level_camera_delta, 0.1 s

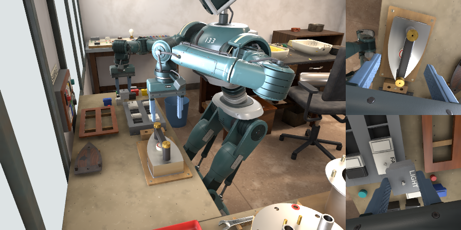R -242 446 1169, -2 100 0, -94 -2 -34, 44. L -21 365 726, 0 100 0, -96 0 -26, 75. Base. Camera 560, 0 45 89, 100 0 0

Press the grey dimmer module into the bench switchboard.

R543506488500503499492 L500500500 B500500500
